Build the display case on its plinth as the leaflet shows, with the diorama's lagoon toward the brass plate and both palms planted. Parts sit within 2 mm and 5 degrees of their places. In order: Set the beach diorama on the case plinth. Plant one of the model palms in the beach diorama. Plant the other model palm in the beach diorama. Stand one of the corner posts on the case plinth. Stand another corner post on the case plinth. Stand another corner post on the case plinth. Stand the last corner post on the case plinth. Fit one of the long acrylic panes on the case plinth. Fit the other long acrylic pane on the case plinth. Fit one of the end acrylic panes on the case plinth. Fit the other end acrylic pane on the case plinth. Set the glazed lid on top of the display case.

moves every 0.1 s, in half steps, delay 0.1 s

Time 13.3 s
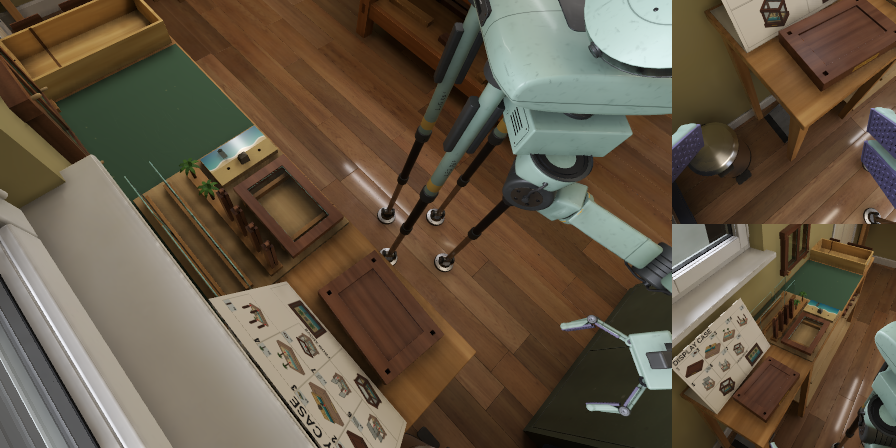C565 R618670263431572495493500600120e700689316

hold
B500501497
B500503490
B500505480
B499508469
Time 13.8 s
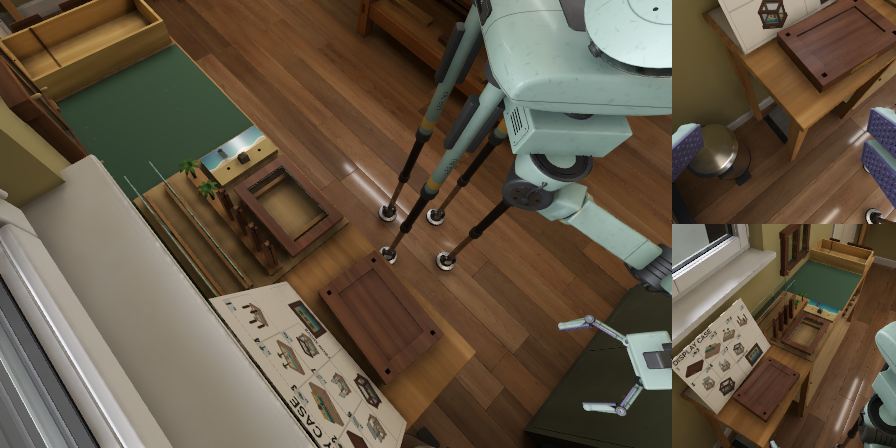C565 R615670263431572496495500600120e699689315

B499511458
B499513450
B499515441
B499517435
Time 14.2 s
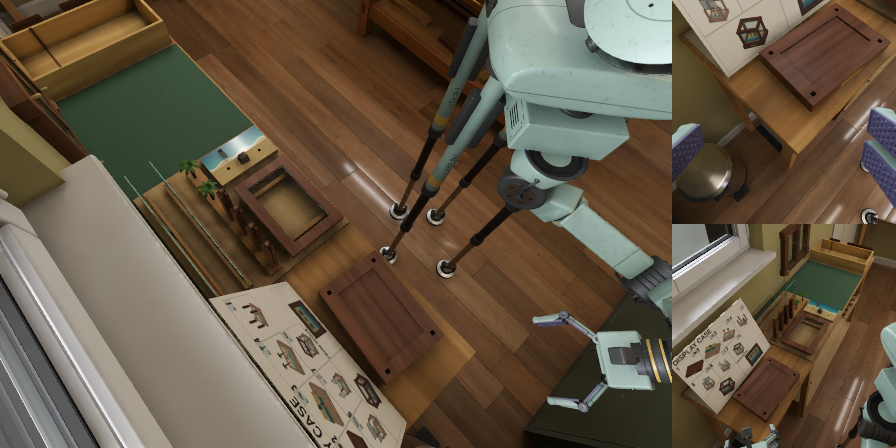C565 R600670266431572505508500600120e691689308

B499518429
B500519426
B500520422
B499521419
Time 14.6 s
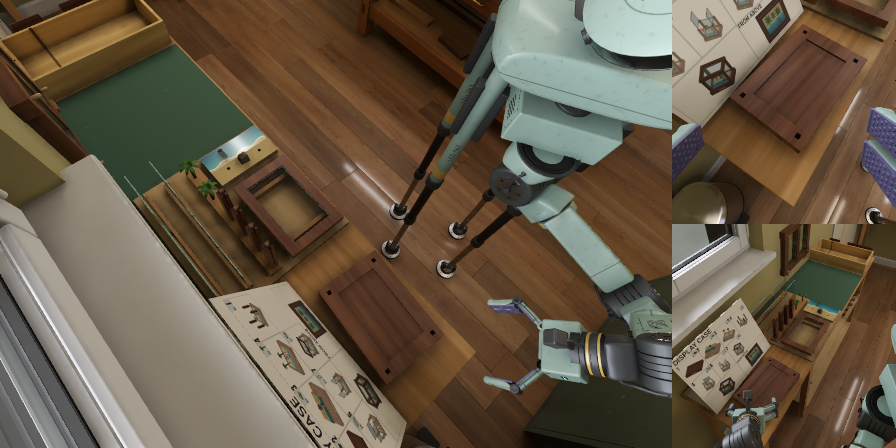C565 R576670274434572520529500596120e674689297

B499521420
B499520421
B500520422
B500519428
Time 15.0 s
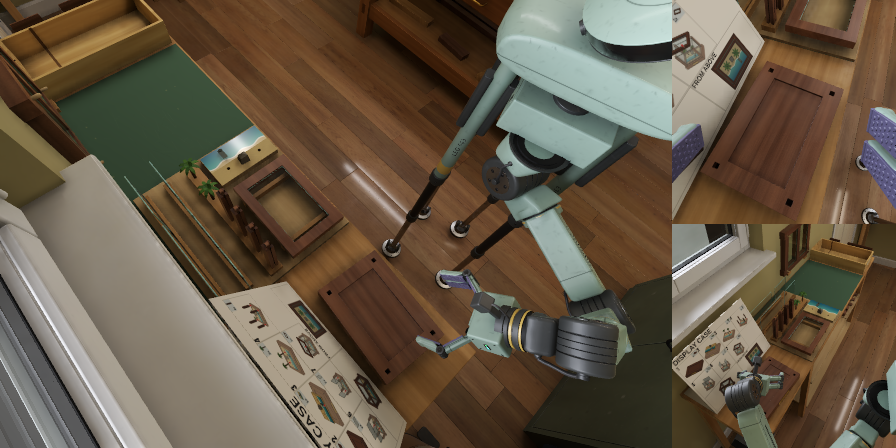C565 R551670290440572535550500586120e652689288

B499517434
B499515441
B499513446
B499511456
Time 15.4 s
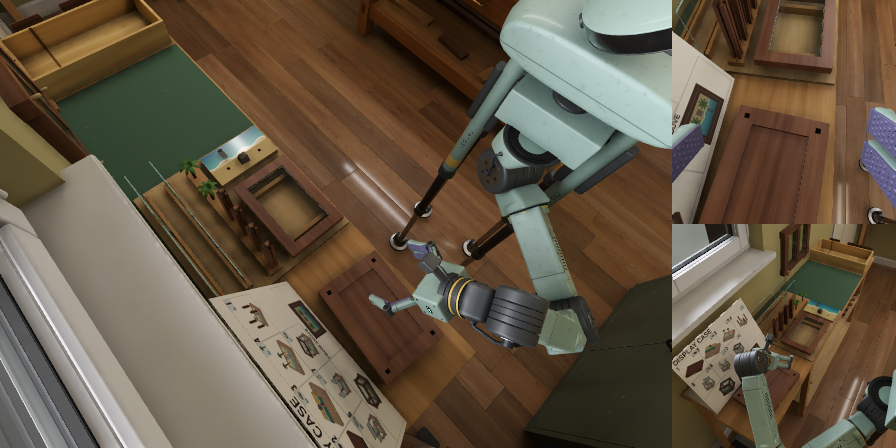C565 R535670306448572545566500575120e633689286

B499509465
B500507475
B500504486
hold
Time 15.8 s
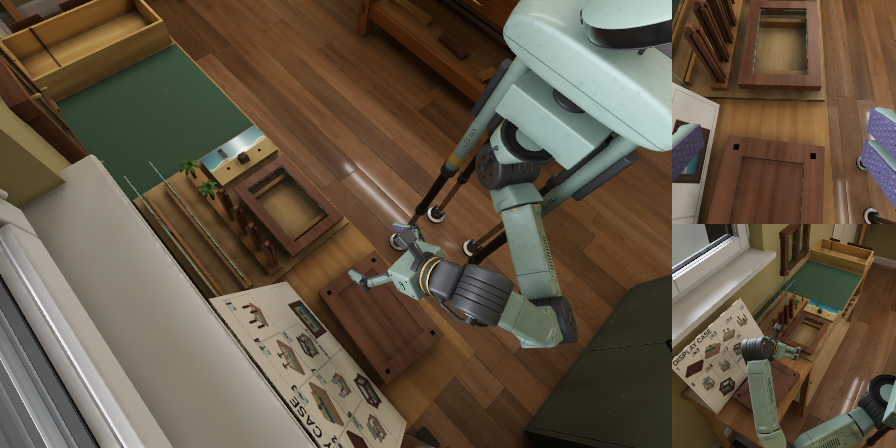C565 R528670315452572550572500569120e622689286

hold
hold
hold
R504490520504510499500
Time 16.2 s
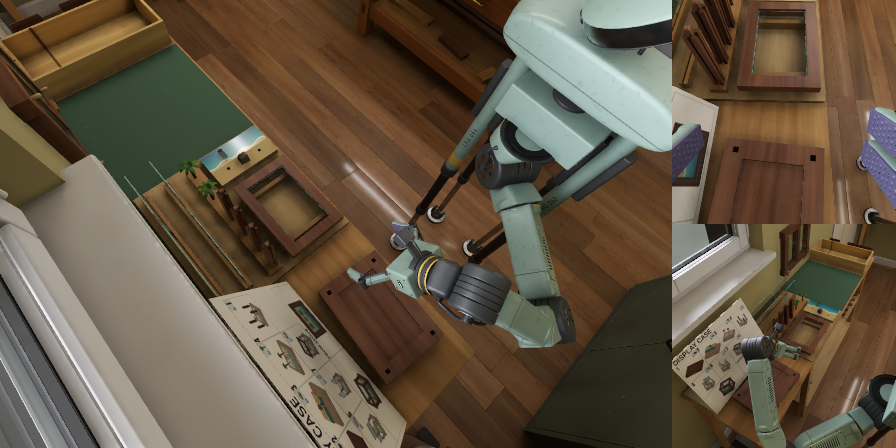C565 R528670315452572550573500569120e621689286

R512478542507520496500
R515468560511526494500
R518462570513532494500
R524458572515536493500
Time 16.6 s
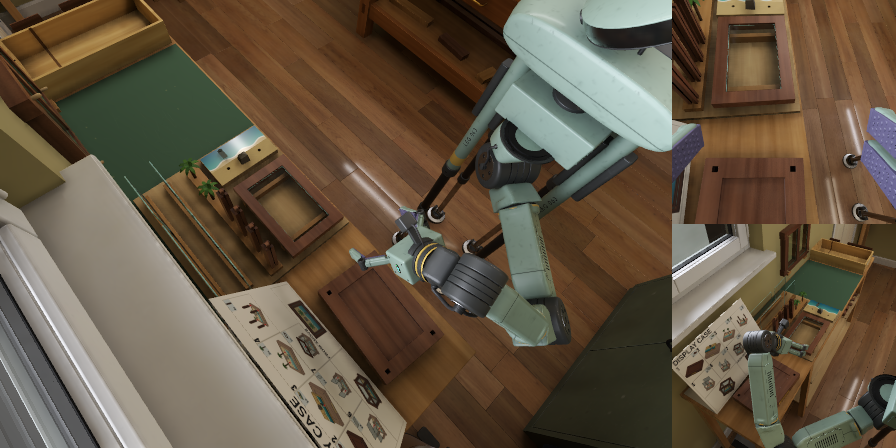C565 R530665325462570561582494557120e617687285

R527456571515536493500
R531454568515536493500
R531454563513534496500
R536452558513536496500
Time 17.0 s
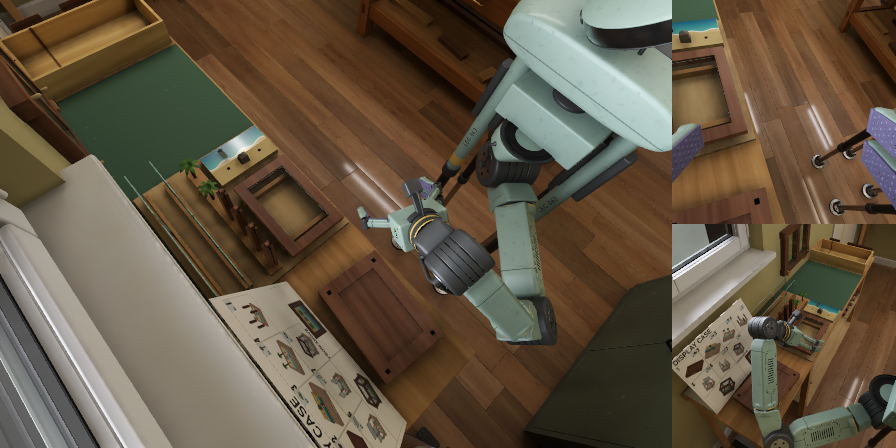C565 R536655339483565574593486533120e608683284

R538450553513536496500
R541448550514536498500
R543448547514536498500
R543450543514536498500
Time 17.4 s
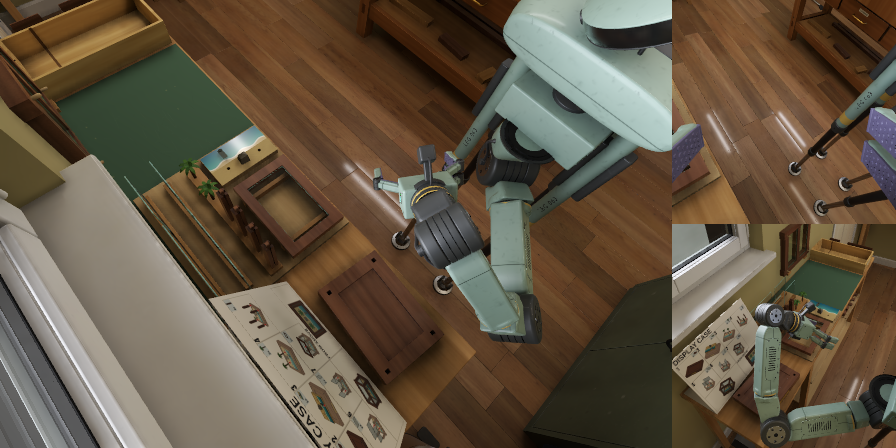C565 R545645351505558581598482507120e598679285

R546448538514536498500
R548448533514536498500
R549448528514536498500e465478509
R552450523514536498500e463482510
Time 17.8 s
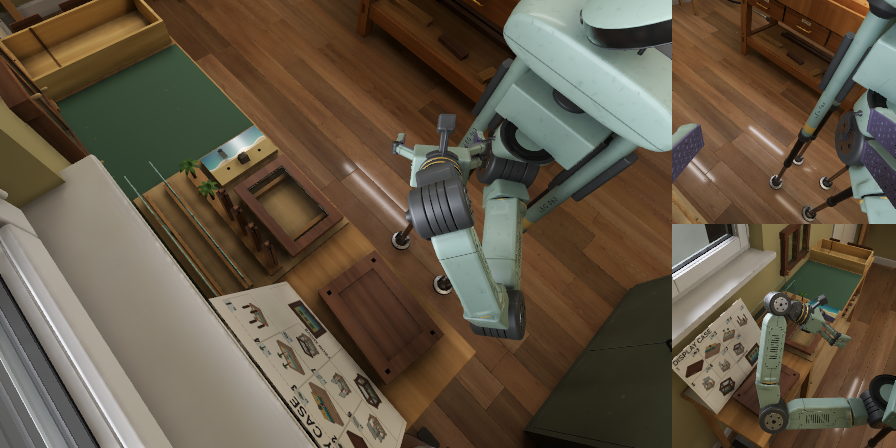C565 R555634358527550582596481480120e589676287

R554448518512536498500e460484513
R552452510512536498500e462488512
R552454506514538498500
R552452500514538498500
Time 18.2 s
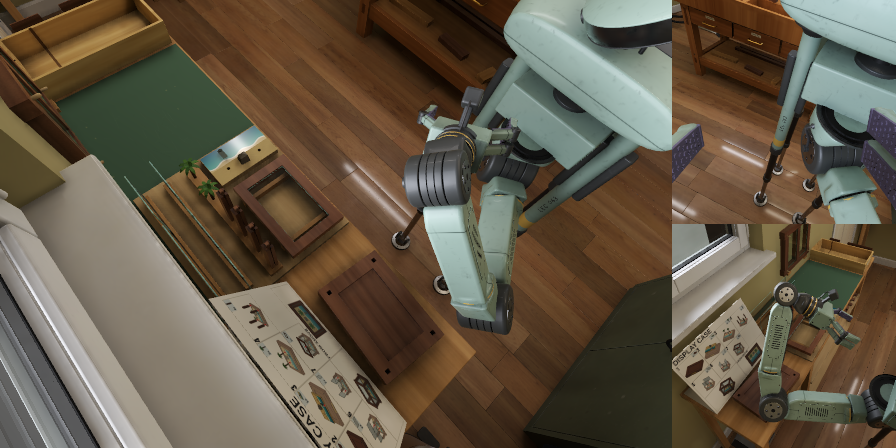C565 R566623361549542576587483454120e581672289

R553456495513538500500
R551456488513536500500
R551460483512536498500
R548464478512536498500
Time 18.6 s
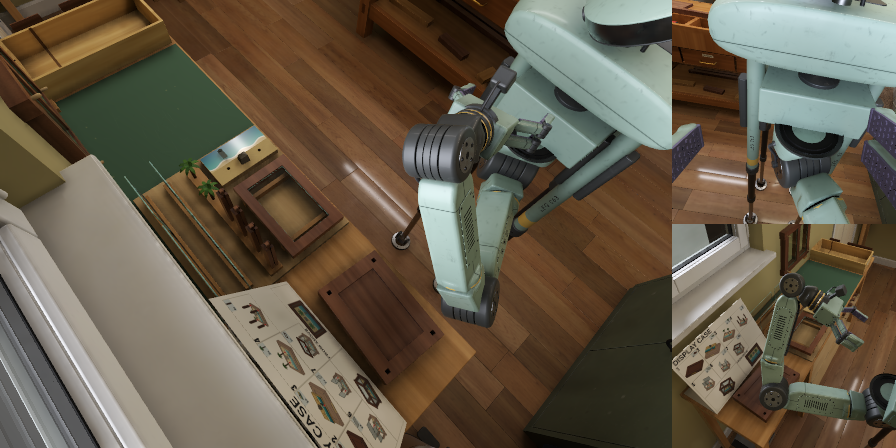C565 R577614360568536564572488431120e573669293

R545466471510538499500e475492514
R541470464510538499500
R539472460511538501500
R533478453511536501500e449510529
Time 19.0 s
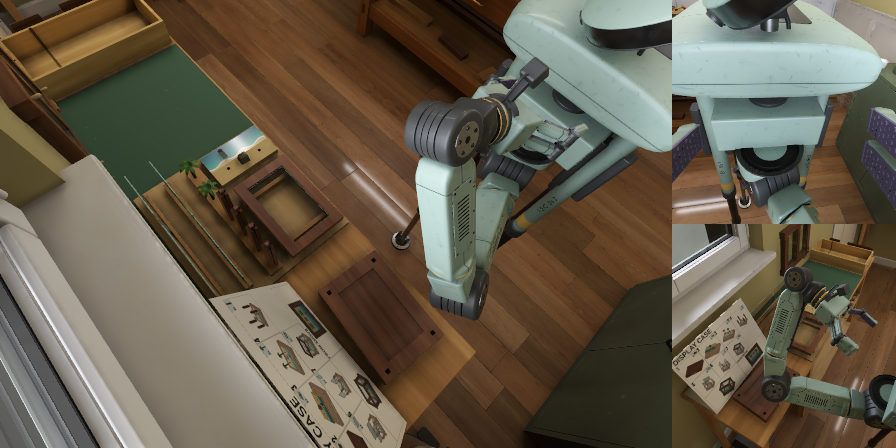C565 R586607353583532546550494414120e567667296

R528484449511536501500e433522541
R519490441510538499500e422532553
R509496438509538501500e424530558
R500504435509538501500e423532567
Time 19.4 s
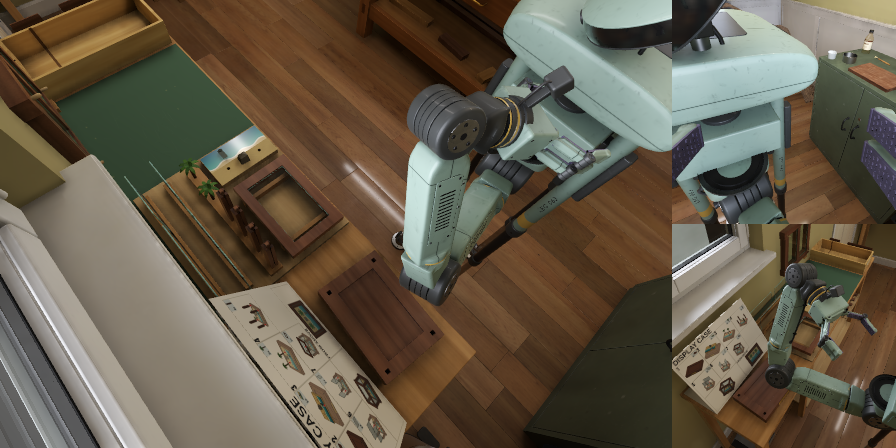C565 R591604342592530525526501403120e555671304

R493510433511538503500e427528572
R480516433511538503500e431528577
R470522434509536503500e437526579
R466522446508530504500e444520579
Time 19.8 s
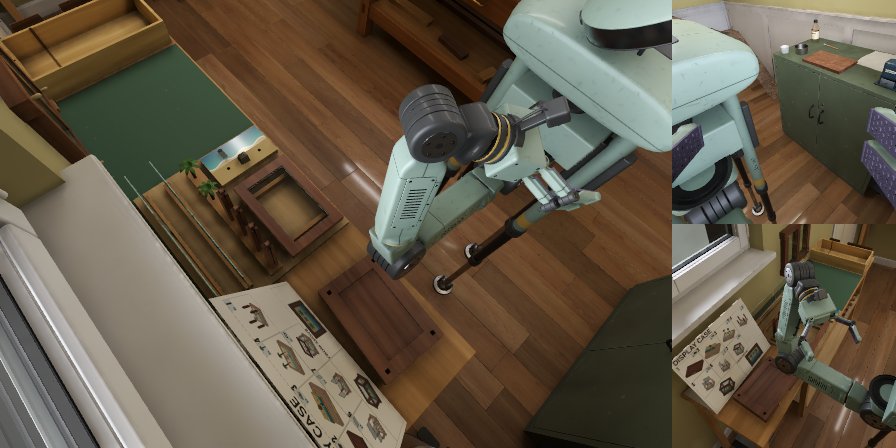C565 R590605329595531506503509400120e540676318

R468522460507524502500e460518564
R481514479504514501500e477512539
Re492504515
R500502500
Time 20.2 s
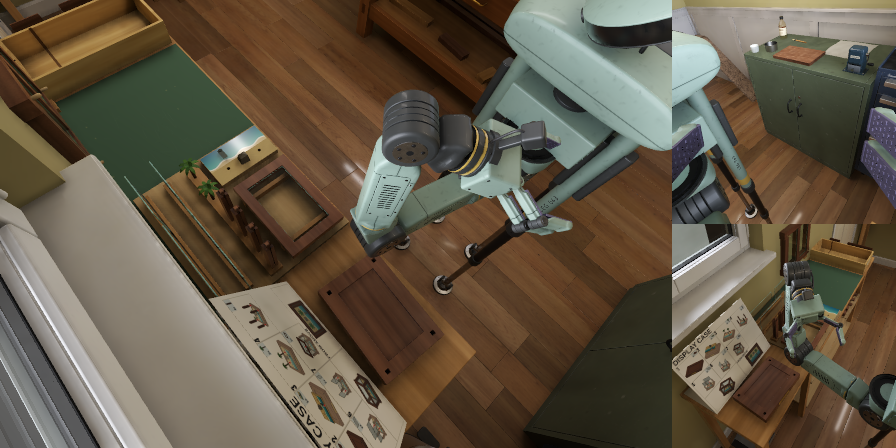C565 R584610321594533491486513402120e532679331

hold
hold
hold
R483510487503510501500e485504526
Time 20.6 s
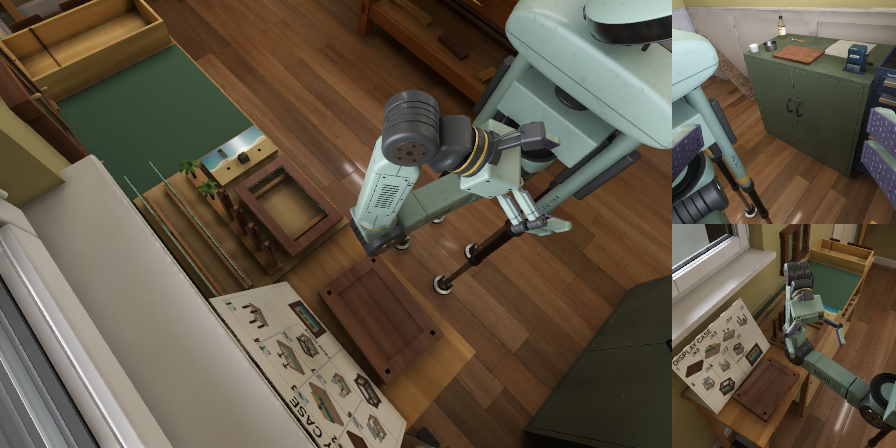C565 R584610321594533491486513402120e532680331

R462524474508520504500e470508558
R438536470512528505500e460512591
R424542472512532505500e458510617
R411550479514534504500e462508630
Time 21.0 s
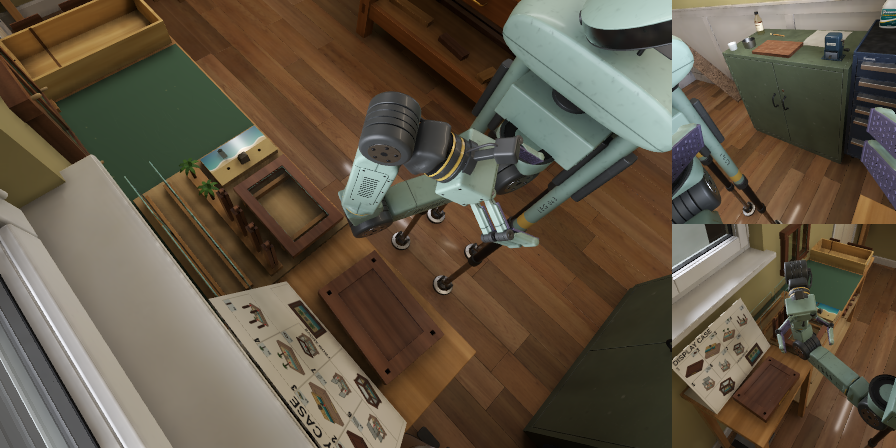C565 R575615316591536479471519406120e527681342

R404552489515534506500e472504635
R401554501516534505500e482494638
R403552511516534505500e493488633
R403550519516532505500e503478632
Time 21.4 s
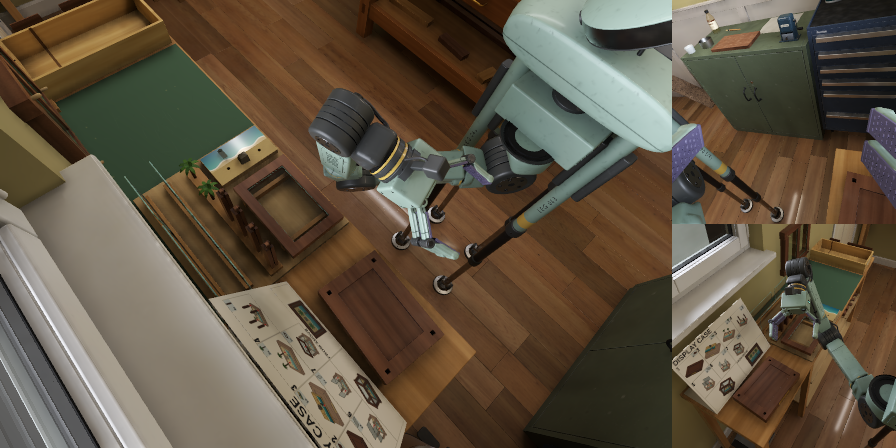C565 R555626314583542463449528418120e521682369

R407548524516532505500e511468625
R406550533516532505500
R407548539516532505500
R411548542518532505500
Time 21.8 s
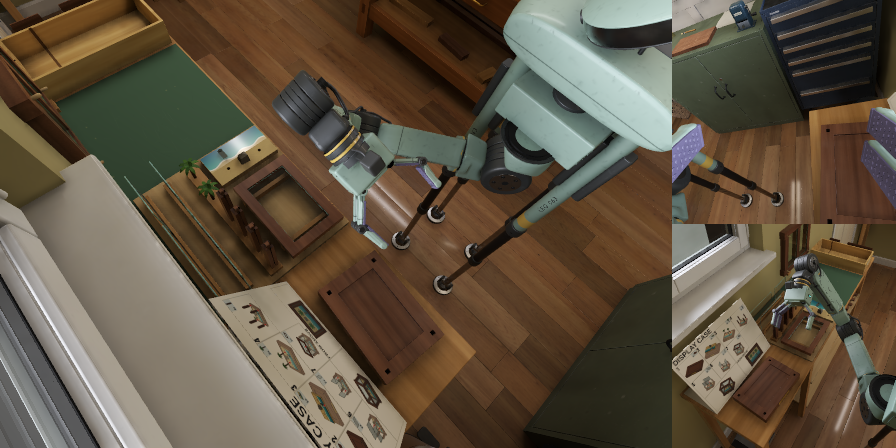C565 R535637320572549450432535436120e522678394

R414548545518534505500e540434617
R417546548518532505500e547426619
R414546558518534505500e547442594
R417548554518534505500e534472558
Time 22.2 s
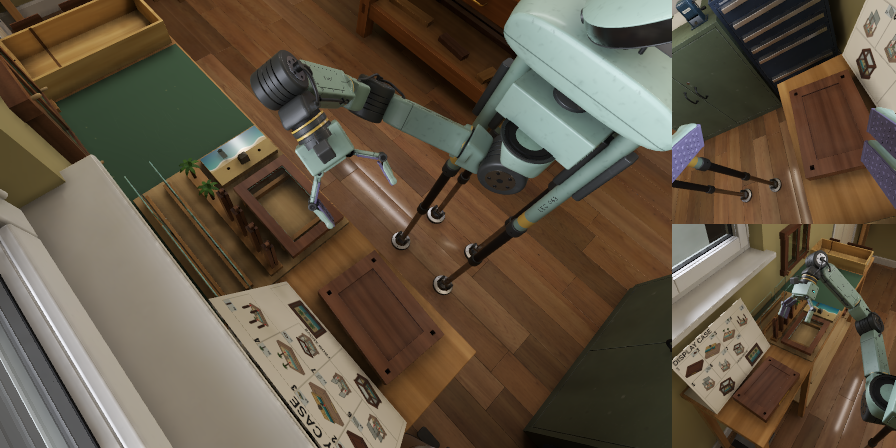C565 R519645329560556443420540455120e529670413

R419548556519534506500e534470552
R424546558519532506500e531470543
R425548560519532506500e529476537
R423550561519534506500
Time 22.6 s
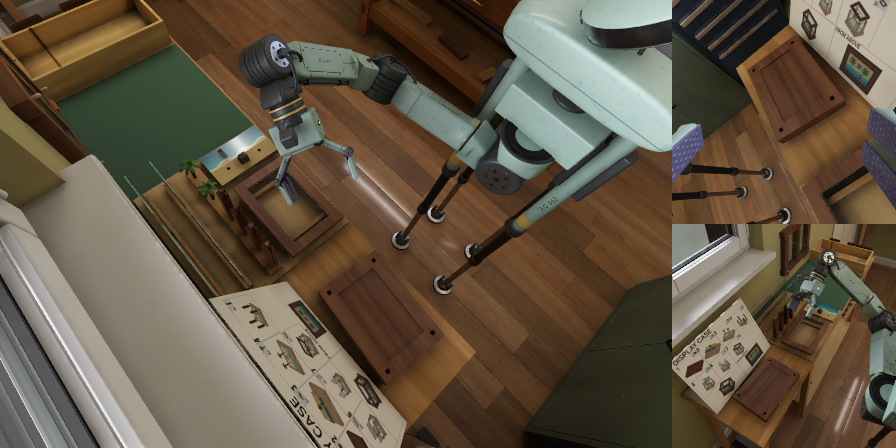C565 R500656342542567439410541484120e536664424

R424550563519534506500
R427548566519534506500
R429550565519532506500
R429552567519532506500
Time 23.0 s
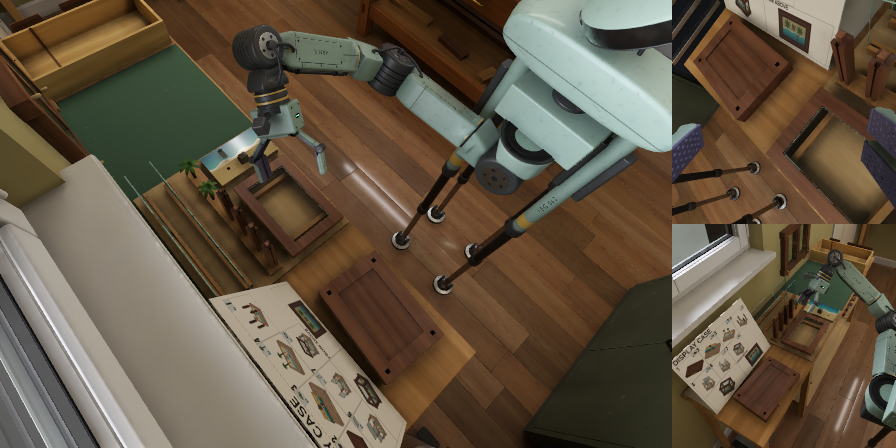C565 R484667356524576440408538512120e540662429

R429552567520532508500
R432550568520532508500
R432552570520532510500
R434552570518530511500
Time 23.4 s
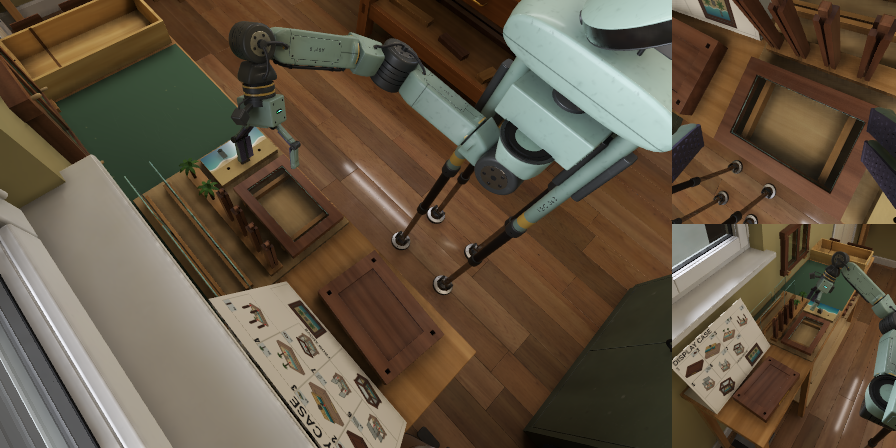C565 R470678370507585448412530537120e542662432

R432552570518530511500
R432552570521530512500
R436552569521528512500
R437554571520526515500
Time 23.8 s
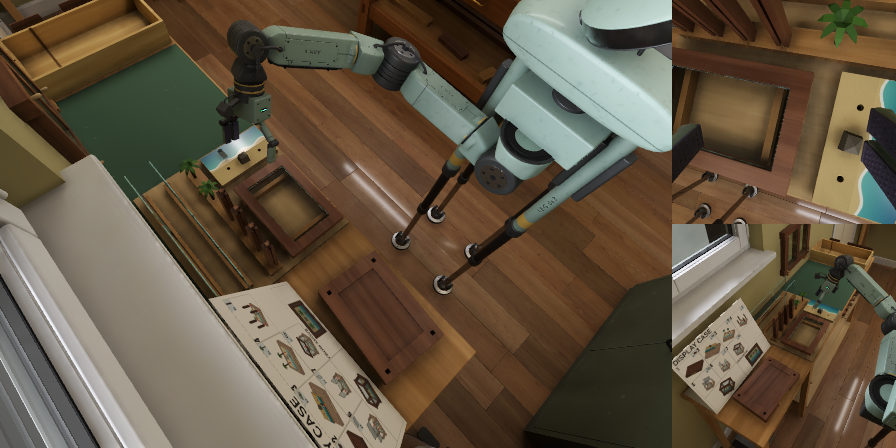C565 R456689386491591460421517559120e544662433

R439550566520524515500
R448542555517520513500
R464530537512514511500
R480516517506508506500
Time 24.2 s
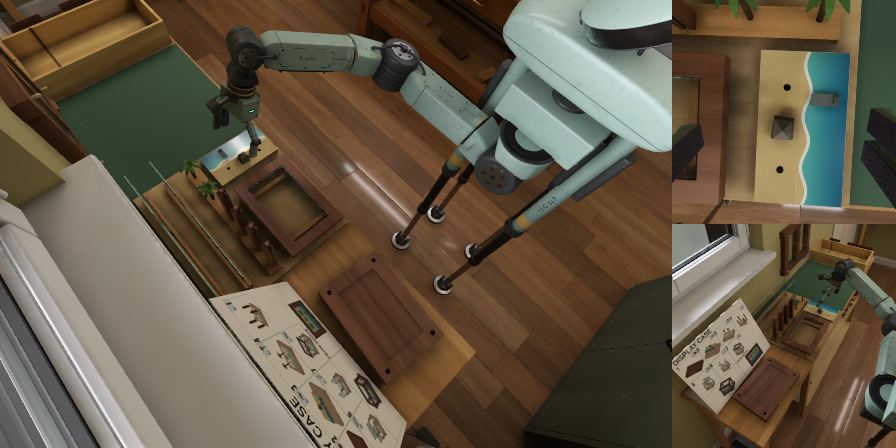C565 R445698398478594473429504571120e544663434

R492506507
hold
hold
R501526502504500494500
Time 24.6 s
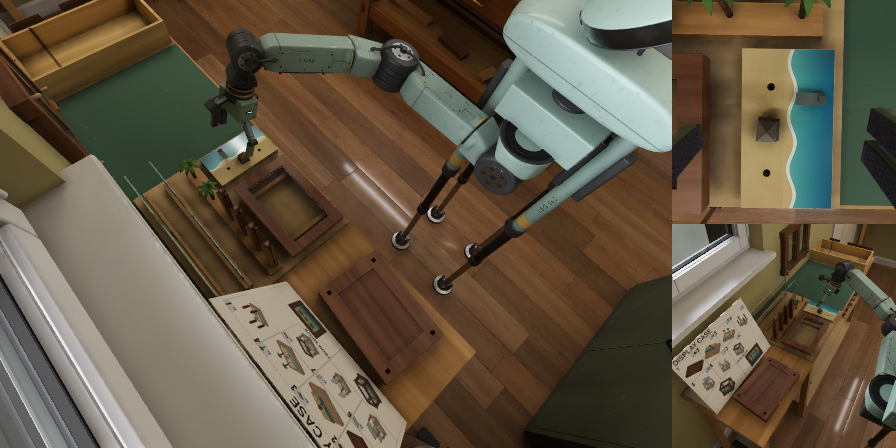C565 R443700400475594477432500573120e544664434

R502554506511502488500
R500574506513502487500
R502572506513502487500
R502562506
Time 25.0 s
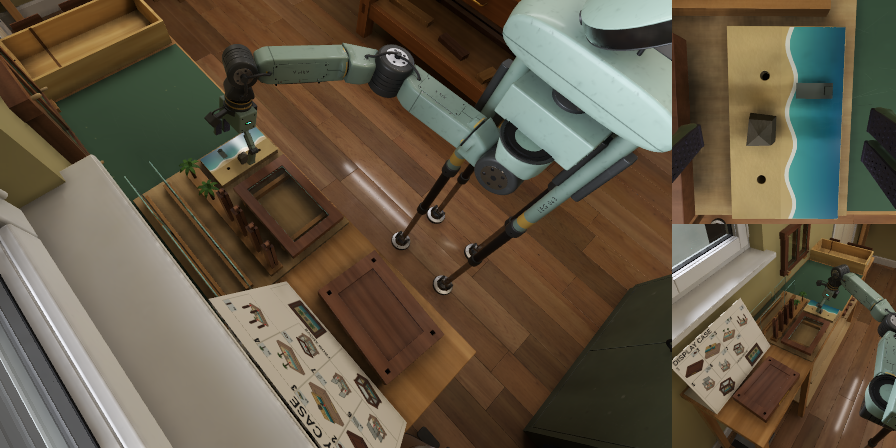C565 R443711401482597483433500574120e541666432

R501546502503500497500
R501526502
R500508500
hold
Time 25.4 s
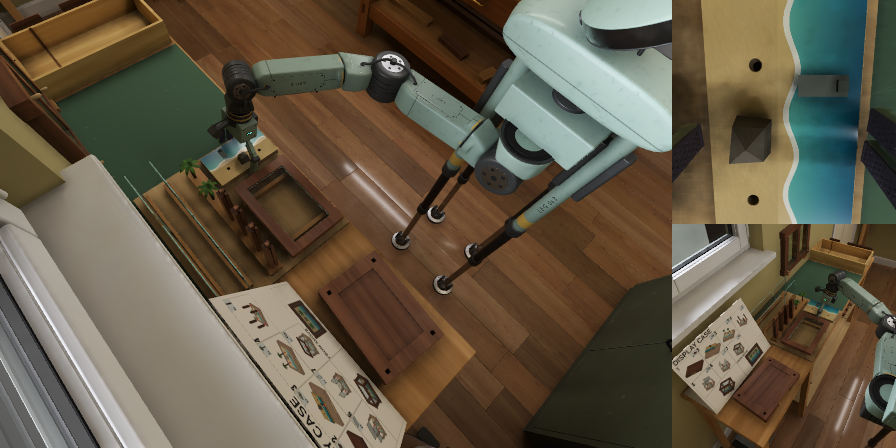C565 R443720402484598486433500574120e540670431

hold
R500500500500500500477
hold
hold
hold
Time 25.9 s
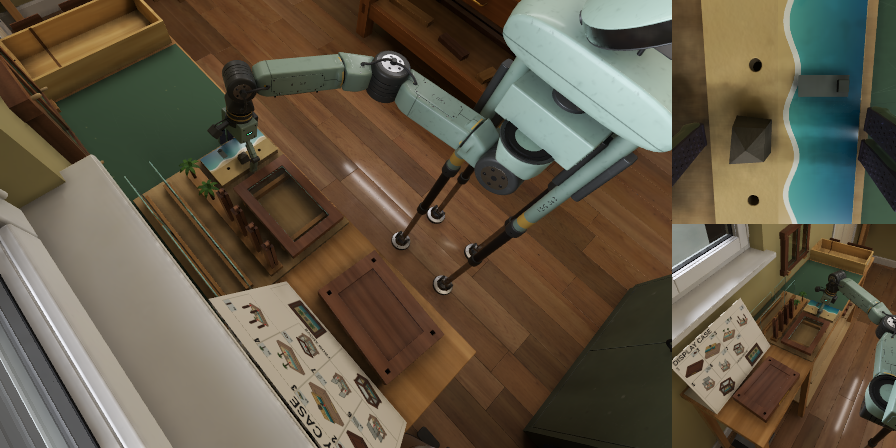C565 R443720402484598486433500574114e540670431

hold
hold
hold
hold
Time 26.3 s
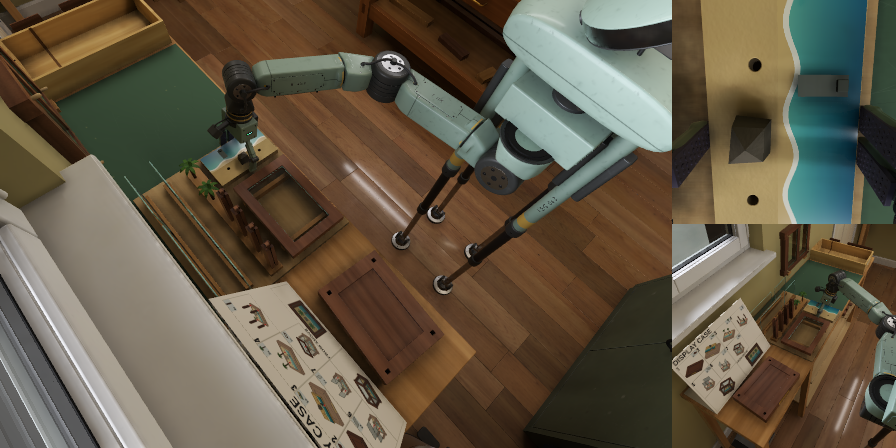C565 R443720402484598486433500574109e540670431

R500494500
R506472498500504500500
R513446494500508500500
R530430482500514500500
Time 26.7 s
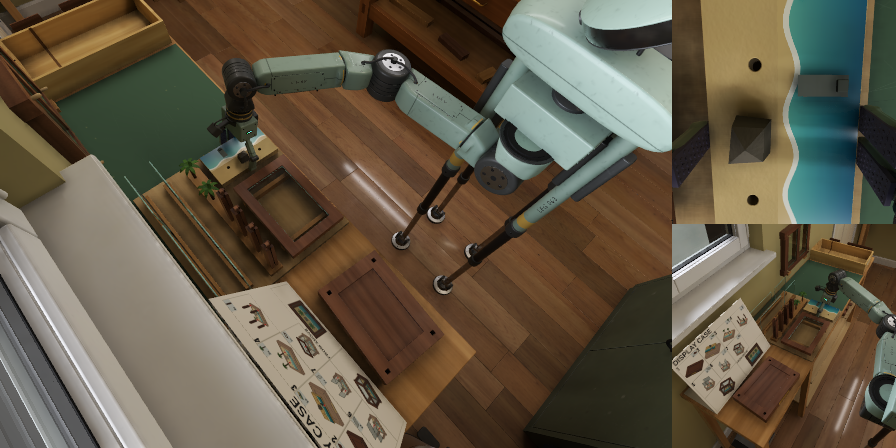C565 R444716402484598486434500575109e541669431

R545434471500520500500
R561446455500528500500
R571460439499534498500
R575476427499534498500
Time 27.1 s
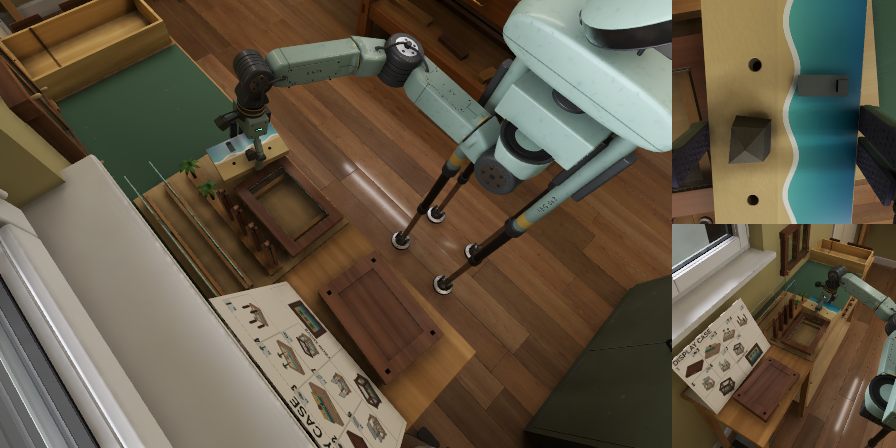C565 R454704394481598490448499585109e546661436

R577484420499534498500
R579490420499534498500
R578494418497534499500
R575498419497534499500
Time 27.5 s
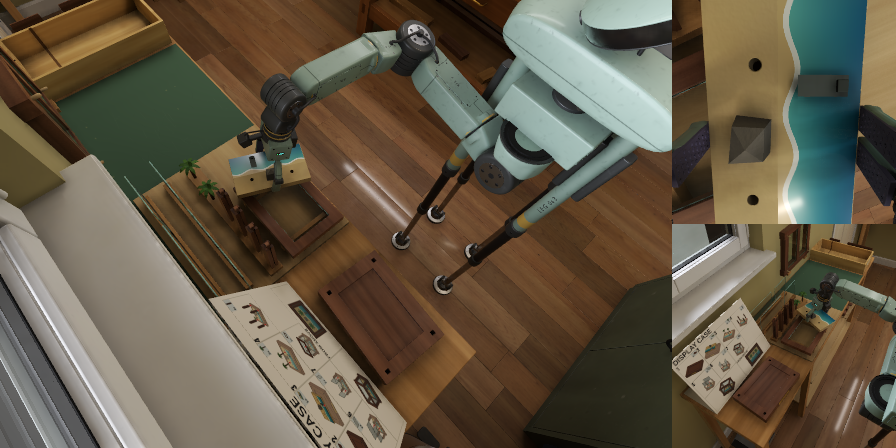C565 R470701378479598495471499596109e551655439

R576500418499534498500
R576500416499532498500
R576502416500532500500
R576502416500532500500e471496469
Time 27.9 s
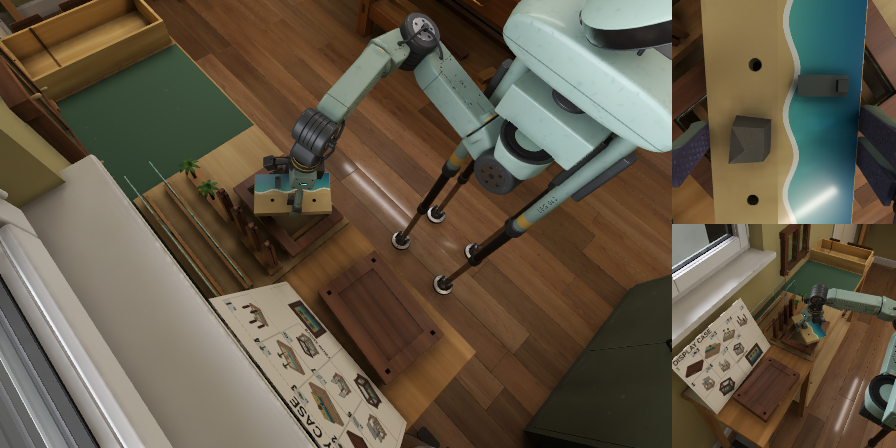C565 R486701361479598499496500600109e551648436

R575500419499532498500e465502463
R575500419497534499500e464494453
R575500421499534498500e460498448
R575500421500532500500e457500440
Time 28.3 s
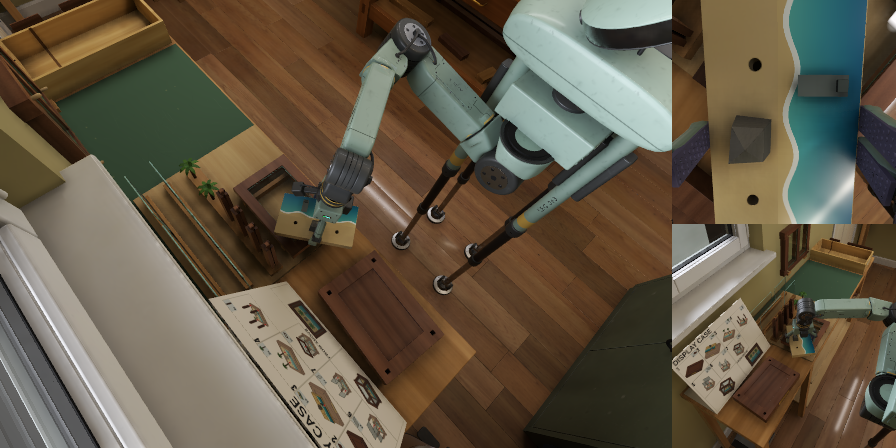C565 R501702344479598505520500598109e545646428

R575500421500532500500
R577498420500534500500
R575498421499534498500e463488418
R577498420497534499500e459506412
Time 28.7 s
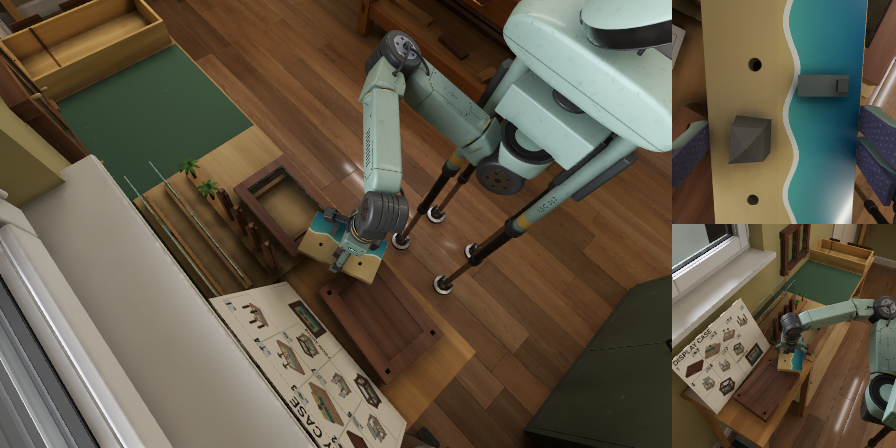C565 R517702327480598510543499590109e537642413

R577498420498534501500e467498406
R577496420500534500500
R577494420500536500500
R575496425499534498500
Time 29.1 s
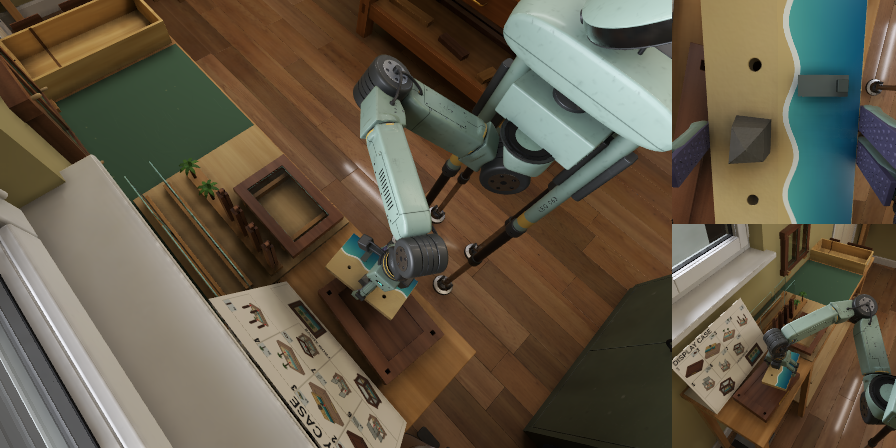C565 R534702310483598515564500577109e530641393

R570496431497530499500
R553496449498522501500
R535496465498516501500
R515498482
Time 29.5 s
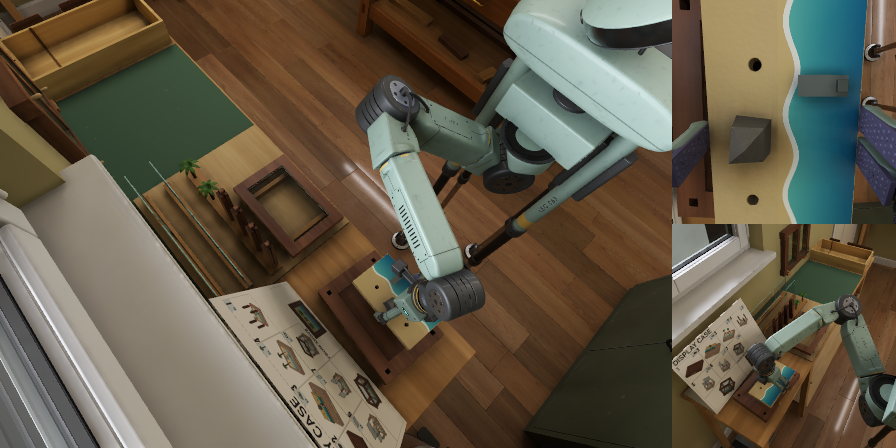C565 R547701297486598517578500563109e530635375

R506498492499504498500
hold
hold
hold
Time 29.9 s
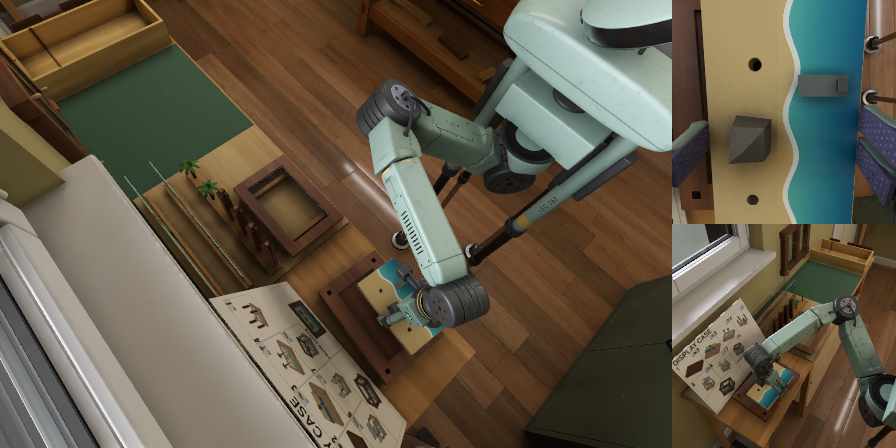C565 R548701295487598517580500560109e531635372

R477518495501498496500
R456538489501498489500e480542498
R454550488501500489500e478548497
R467544490500500494500
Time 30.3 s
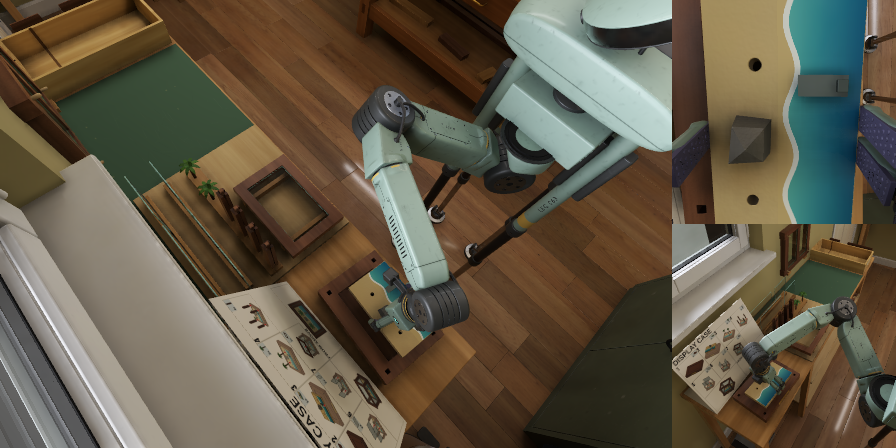C565 R542706294492598518579495561109e529639372

R486528496
R496516499500500500500
R494506502
R488502502
